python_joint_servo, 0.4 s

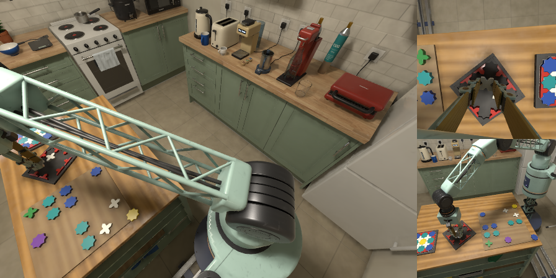R joints -31 69 52 0 59 -48, 922 541 68, -1 0 -100, 98 -20 -1, 39. Torso joints 262. Base. Camera 34 161 821, 43 -40 -81, -68 -73 0
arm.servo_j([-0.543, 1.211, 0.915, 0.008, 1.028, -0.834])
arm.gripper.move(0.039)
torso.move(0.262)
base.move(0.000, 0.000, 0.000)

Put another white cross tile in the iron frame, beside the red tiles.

arm.servo_j([-0.540, 1.230, 0.899, 0.005, 1.011, -0.837])
arm.gripper.move(0.027)
